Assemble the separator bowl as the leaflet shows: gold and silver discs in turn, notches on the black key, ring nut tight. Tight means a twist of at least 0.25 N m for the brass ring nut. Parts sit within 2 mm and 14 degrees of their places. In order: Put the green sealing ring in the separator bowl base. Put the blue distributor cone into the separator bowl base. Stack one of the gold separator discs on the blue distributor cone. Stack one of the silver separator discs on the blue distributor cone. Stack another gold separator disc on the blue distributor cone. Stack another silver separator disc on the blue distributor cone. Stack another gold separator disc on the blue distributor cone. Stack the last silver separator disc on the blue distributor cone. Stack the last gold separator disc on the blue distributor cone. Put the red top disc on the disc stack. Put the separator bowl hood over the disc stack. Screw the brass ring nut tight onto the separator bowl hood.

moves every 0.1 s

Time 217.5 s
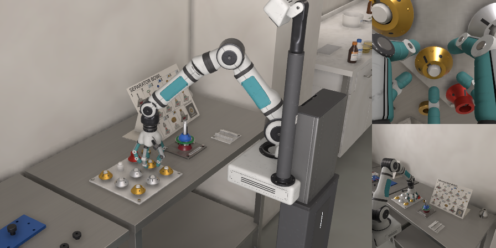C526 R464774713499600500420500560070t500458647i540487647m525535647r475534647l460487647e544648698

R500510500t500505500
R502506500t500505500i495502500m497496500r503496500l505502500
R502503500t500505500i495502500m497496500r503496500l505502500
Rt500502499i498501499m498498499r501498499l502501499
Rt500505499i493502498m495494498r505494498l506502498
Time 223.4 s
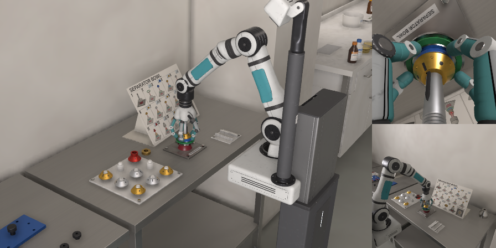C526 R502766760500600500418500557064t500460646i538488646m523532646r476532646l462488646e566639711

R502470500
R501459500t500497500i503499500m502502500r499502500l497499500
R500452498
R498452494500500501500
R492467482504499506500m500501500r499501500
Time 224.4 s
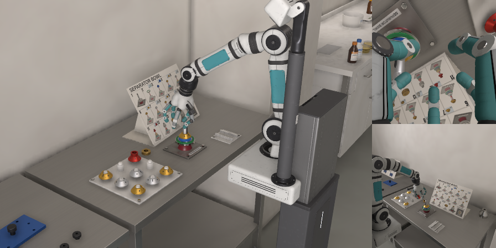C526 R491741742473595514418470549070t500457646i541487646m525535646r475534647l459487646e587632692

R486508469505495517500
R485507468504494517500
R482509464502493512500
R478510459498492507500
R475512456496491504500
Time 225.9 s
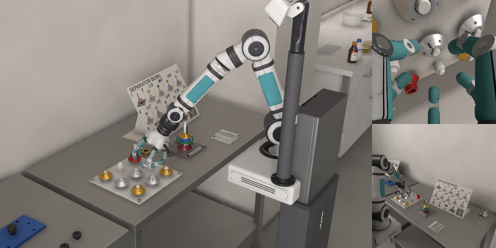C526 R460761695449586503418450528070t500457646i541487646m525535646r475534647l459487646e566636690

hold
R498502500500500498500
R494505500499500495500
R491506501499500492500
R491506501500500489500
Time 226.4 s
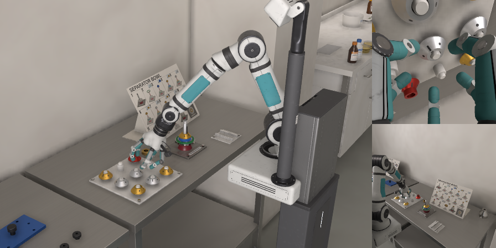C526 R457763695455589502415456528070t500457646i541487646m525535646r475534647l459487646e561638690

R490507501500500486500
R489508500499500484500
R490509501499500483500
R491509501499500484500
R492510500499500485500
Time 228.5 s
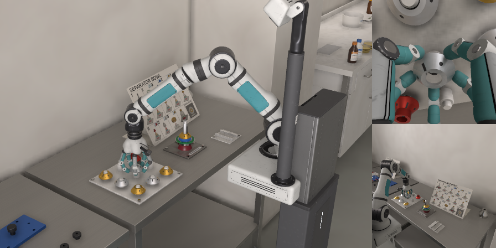C526 R451770695500600500404500528054t500466646i532489645m521528646r479528646l467489645e537653691

R515462517500503500500
R523464528500504500500
R529470536499505500500
R532477539500506499500
R533480540500507499500
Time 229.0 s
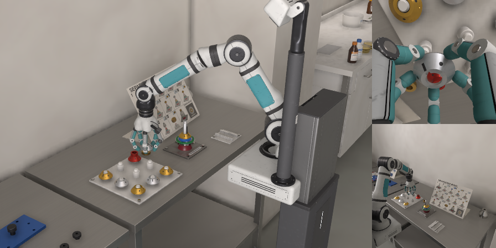C526 R463753711500600500407500536054t500466646i532489645m521528646r479528646l467489645e552643696

R532481541500507499500
R533482541500507500500
R533483541501507500500
R534484542501507499500
R534487542500507499500
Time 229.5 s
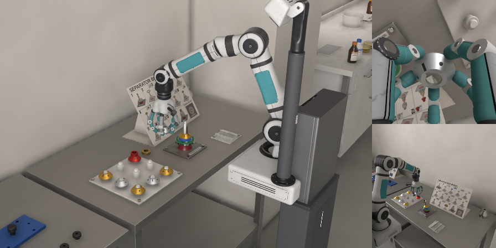C526 R479744731499600500412500547054t500466646i532489645m521528646r479528646l467489645e567637700

R534491542500507500500
R534495542501506500500
R532499540501505499500
R528502535
R521503526500502499500
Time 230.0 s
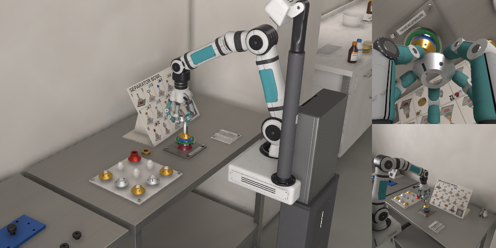C526 R498742756500600499418500557054t500466646i532489645m521528646r479528646l467489645e574635703

R515502516
R508501508501500500500
hold
Rm492490496l512502496
hold
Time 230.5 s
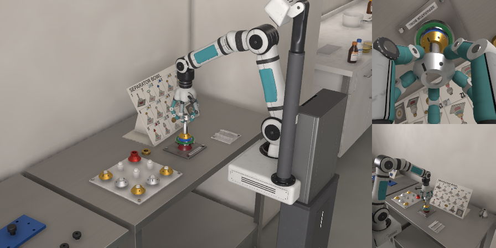C526 R502743760500600500418500558054t500466646i532489645m521528646r479528646l467489645e574635704

R501500500
R501505500
R501511499
R501515499
R501517500
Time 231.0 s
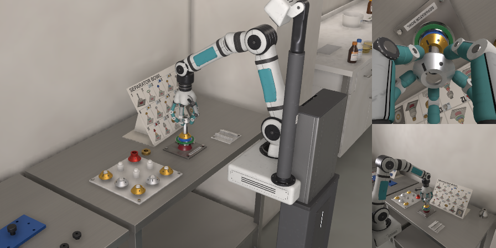C526 R502747760500600500418500558054t500466646i532489645m521528646r479528646l467488645e573636706

R502519500
R502522500
R502523500
R501523500
R501519500
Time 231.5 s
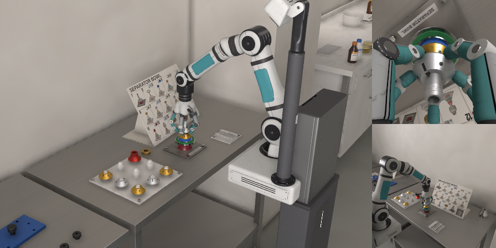C526 R502760760500600500418500558054t500466646i532489645m520528646r479528646l467488645e568638710

R502514500
R502510500
R501507500t500507498i491502497m494492497r506492497l509502497
Rt500502499i497501499m498497499r502497499l503501499
Rt500499500i501500500m500501500r500501500l499500500
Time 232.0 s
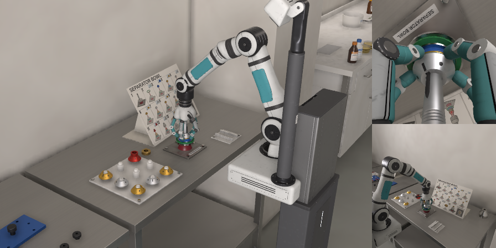C526 R502765760500600500418500558055t500465646i533489646m521528646r478528646l467488646e565640711

Rr500501500
R501500500t500499500i501500500m501501500r500501500
Rr500501500l499500500
Rt500498500i502499500m502502500r499502500l498499500
Rt500498500i502499500m501502500
hold
Rt500498500i502499500l499500500
Rm501501500r499501500l498500500
Rt500498500
Ri501500501l498500501
Ri501500501
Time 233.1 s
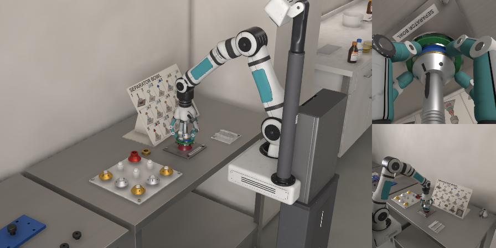C526 R502766760500600500418500558064t500460646i538487647m524532646r476532646l461487647e565640711

Rr500501500
R502498500
R502491500
R501483500
R501471500
R501461500t500497501i503499500m502502501r499502501l498499500
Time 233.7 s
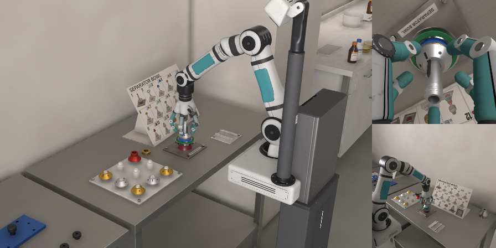C526 R502756760500600500418500558065t500460646i538487647m524532646r476533646l461487647e569638709

R501455498
R500455493500501501500m501502500r499502500
R498469476500505503500t500499500l499500500
R497487459500508506500
R496500451500511509500
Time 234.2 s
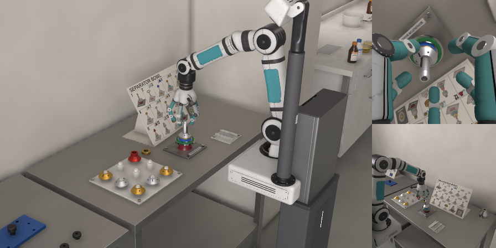C526 R500741747493600501424494565070t500457647i541486647m525534646r475535647l459487647e580633699

R496506450499512511500
R496510451498513511500
R496512452498513511500
R495513452498513512500
R495514452497513512500
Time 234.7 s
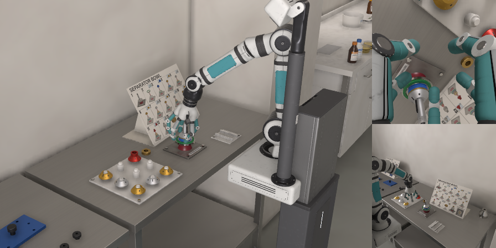C526 R496747720473596504445481582070t500457647i541486647m525534646r475535646l459487647e593631689

R494516454496513512500
R492519456496512512500
R491523463496509509500
R490524473497506506500
R491521485
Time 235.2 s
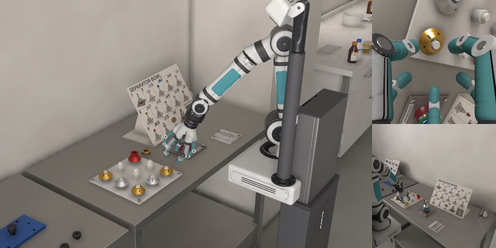C526 R490758700459591505464479591070t500457647i541486647m525534646r475535646l459487647e591631689

R493515495499500502500
R497508500
hold
R501499500
hold
hold
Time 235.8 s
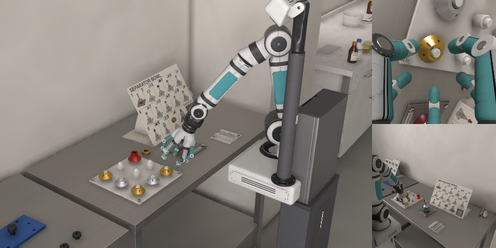C526 R489761699458591504464479591070t500457647i541486647m525534646r475535646l459487647e586632689

R497502501499500498500
R494505501499500495500
R492507501499500491500
R491508501499500488500
R490510502499500485500
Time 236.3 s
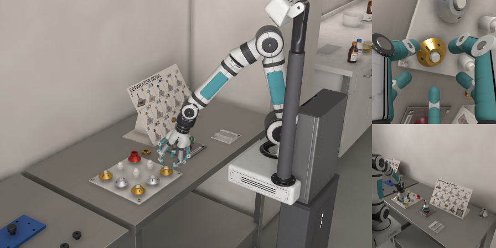C526 R485765699470595503461485591070t500457647i541486647m525534646r475535646l459487647e576633690

R490511502499500484500
R492512501498500484500
R495513501498500485500
R497514501499500489500
R499514500500500494500t500502500i498501500m499499500r501499500l502501500
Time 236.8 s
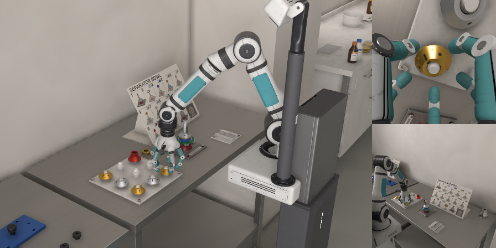C526 R482772700498600500459499591070t500457647i541486647m525534646r475535646l459487647e557640692

R501512500500500497500t500505500i495502500m497496500r502496500l505502500
R502509500t500505500
R501506500t500505500i495502500m498496500r502496500l505502500
R501502500t500505500i495502500m498496500r503496500l505502500
Rt500505500i495501500m497496500r503496500
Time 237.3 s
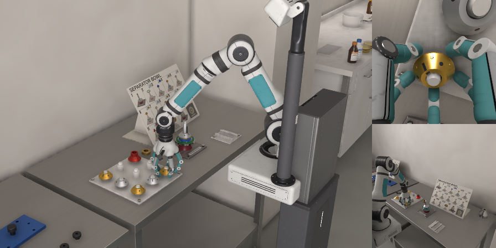C526 R482777700500600500459500591059t500463647i535489647m522530646r478531646l465489647e553642693

Rt500501500i498500500m499499500r501499500l502500500
Rt500504498i493502497m496495498r504495498l507502497
Rt500508497i488504495m493490496r507490496l513504495
R501498501t500510496i486505494m491488494r509488494l515505494
R501492501
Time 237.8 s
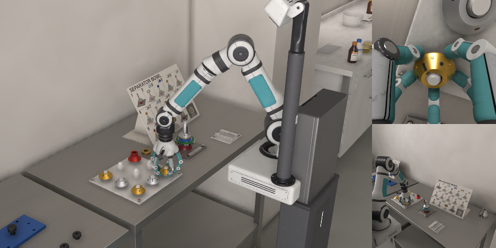C526 R482777700500600500459500591054t500466646i533489646m521528646r479528646l467489646e553642693

R502483500
R502473501
R503467505500499500500
R506463516500495500500
R509462527500492500500
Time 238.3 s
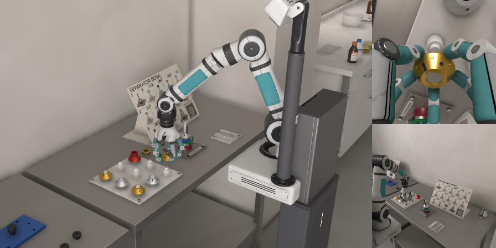C526 R483763703500600500456500590054t500466646i533489646m521528646r479528646l467489646e563637693

R512465535500489500500
R514470540500487500500
R515474543500487500500
R516477545500487499500
R517481546501486499500
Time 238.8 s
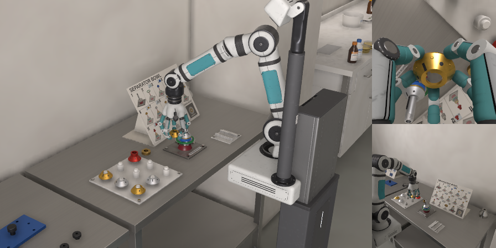C526 R490746725500600499436501577054t500466646i533489646m521528646r479528646l467489646e574634696

R516484547501486500500
R516488548501487500500
R517493549501488500500
R516498545501490500500
R514502539500493499500
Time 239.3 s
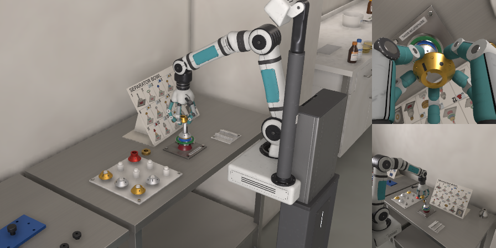C526 R500742753500600499419500559054t500466646i533489646m521528646r479528646l467489646e576634701

R510503528
R507502518501499500500
R504500509
hold
hold
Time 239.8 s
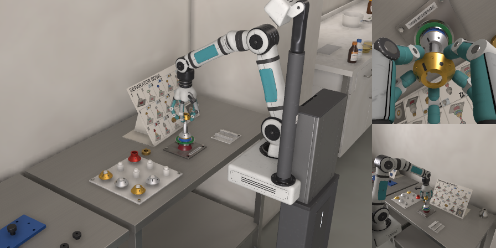C526 R502742760500600500418500557054t500466646i533489646m521528646r479528646l467489646e575635704

hold
hold
R502505500
R502512500
R501515500500499500500
